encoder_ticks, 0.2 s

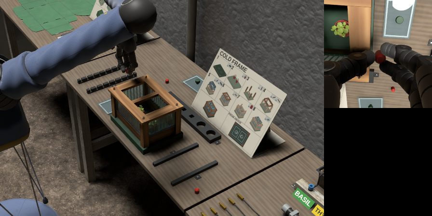R joints 126 32 -116 121 -70 22 85, 645 -120 1005, 1 0 -100, -1 100 0, 6, tips 0 -15 177, 15 13 178, -15 13 178. Torso joints 594. Base. Camera -245 -1785 2237, 43 67 -61, 84 -54 -1
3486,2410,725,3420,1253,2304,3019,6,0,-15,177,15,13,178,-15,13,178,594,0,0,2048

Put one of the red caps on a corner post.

3517,2449,742,3492,1239,2327,3052,0,0,-12,176,15,11,177,-15,11,177,594,0,0,2048
